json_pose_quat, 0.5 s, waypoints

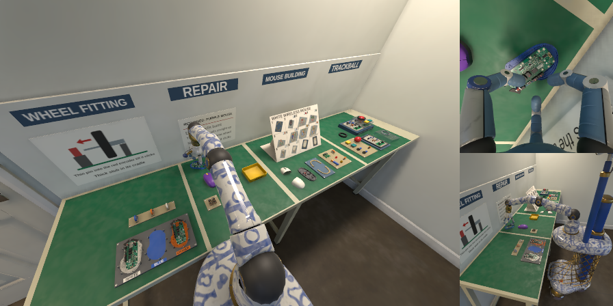R 738 -44 885, 12 0 -99, 98 -12 12, 39, tips 0 -27 132, 24 13 133, -24 14 133. Base. Camera 15 112 1564, 67 -35 -66, -46 -89 0
{"arm": {"position": [0.738, -0.044, 0.885], "rotation": [0.039, 0.748, 0.660, 0.047], "gripper": 0.039, "thumb": [0.000, -0.027, 0.132], "index": [0.024, 0.013, 0.133], "middle": [-0.024, 0.014, 0.133]}, "base": [0.000, 0.000, 0.000]}

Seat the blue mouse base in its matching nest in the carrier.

{"arm": {"position": [0.739, -0.042, 0.859], "rotation": [0.030, 0.749, 0.661, 0.036], "thumb": [0.000, -0.028, 0.132], "middle": [-0.025, 0.014, 0.133]}}
